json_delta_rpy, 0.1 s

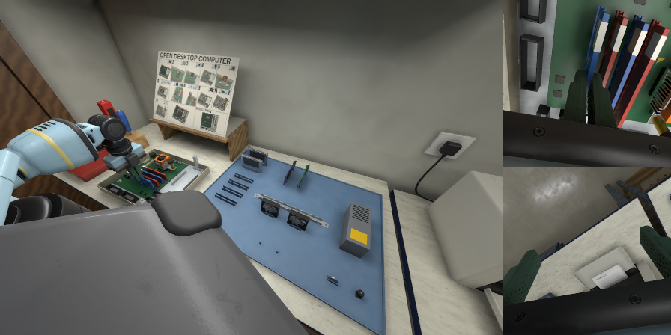R 331 -374 400, 0 0 -100, 0 100 0, 110. L 156 695 58, 0 0 -100, 92 40 0, 4. Base. Head 49 41. Camera 180 63 509, 49 56 -66, 75 -66 0

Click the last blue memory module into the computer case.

{"left": {"position": {"x": 0.6, "y": -0.5, "z": -5.4}, "grip": 0.00}}
